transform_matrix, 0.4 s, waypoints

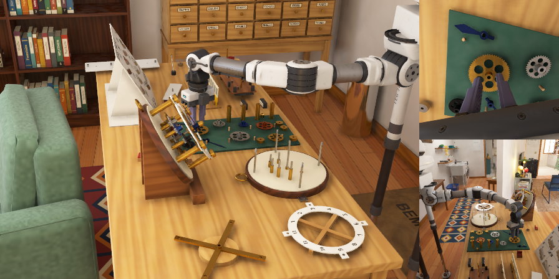R 868 -162 53, 1 0 -100, -87 -48 -1, 25. Base. Camera 1077 1433 848, -14 -87 -48, -99 15 2
matrix: 0.485 -0.875 0.007 0.868 -0.875 -0.485 0.000 -0.162 0.004 -0.006 -1.000 0.053; gripper: 0.025
base: 0.000 0.000 0.000

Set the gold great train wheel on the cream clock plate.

matrix: 0.485 -0.874 0.007 0.869 -0.874 -0.485 0.000 -0.162 0.004 -0.006 -1.000 0.032
